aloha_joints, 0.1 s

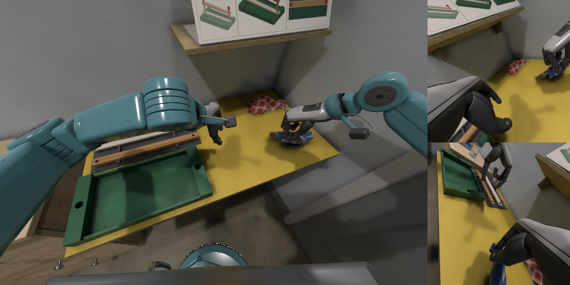R joints 52 63 -32 117 84 -73 -13, 480 -258 121, 0 0 -100, 59 81 0, 0, tips 14 38 125, 17 51 126, 6 44 66. L joints 82 20 -68 124 43 -93 88, 461 -30 165, -1 -32 -95, -99 13 -3, 23, tips 15 -20 124, 15 -74 126, 6 -44 74. Torso joints 214. Base. Head -2 52. Camera 183 -3 480, 62 -2 -79, -4 -100 0
[1.437, 0.356, -1.195, 2.169, 0.747, -1.625, 1.538, 0.24, 0.015, -0.020, 0.124, 0.015, -0.074, 0.126, 0.006, -0.044, 0.074, 0.909, 1.099, -0.550, 2.040, 1.473, -1.275, -0.226, 0.00, 0.014, 0.038, 0.125, 0.017, 0.051, 0.126, 0.006, 0.044, 0.066, 0.214, 0.000, 0.000, 0.000, -0.035, 0.908]

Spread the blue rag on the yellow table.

[1.376, 0.398, -1.128, 2.173, 0.721, -1.546, 1.603, 0.24, 0.015, -0.020, 0.125, 0.016, -0.073, 0.125, 0.006, -0.044, 0.074, 1.061, 1.048, -0.539, 2.020, 1.540, -1.415, -0.198, 0.00, 0.016, 0.052, 0.121, 0.019, 0.039, 0.121, 0.006, 0.044, 0.063, 0.214, 0.000, 0.000, 0.000, -0.035, 0.906]
